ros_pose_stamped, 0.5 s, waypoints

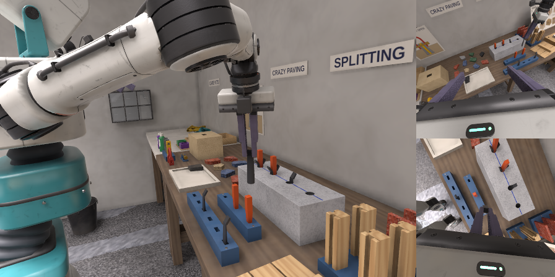R 505 -258 236, 19 17 -97, 65 -76 -1, 13. L 348 255 433, 69 -42 -59, -55 -83 -5, 128. Base. Camera 71 -738 399, 53 83 -19, 83 -55 -7
right_pose: {position: {x: 0.5053, y: -0.2579, z: 0.2357}, orientation: {x: -0.931, y: -0.342, z: -0.119, w: 0.048}}
right_gripper: {position: 0.0132}
left_pose: {position: {x: 0.3477, y: 0.2554, z: 0.4331}, orientation: {x: 0.850, y: -0.268, z: 0.442, w: 0.108}}
left_gripper: {position: 0.1280}
base: {forward: 0.0000, left: 0.0000, turn_left: 0.000}

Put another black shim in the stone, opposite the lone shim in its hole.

right_pose: {position: {x: 0.5936, y: -0.2511, z: 0.2323}, orientation: {x: -0.987, y: 0.099, z: -0.129, w: -0.009}}
right_gripper: {position: 0.0083}
left_pose: {position: {x: 0.3477, y: 0.2557, z: 0.4331}, orientation: {x: 0.850, y: -0.268, z: 0.442, w: 0.108}}
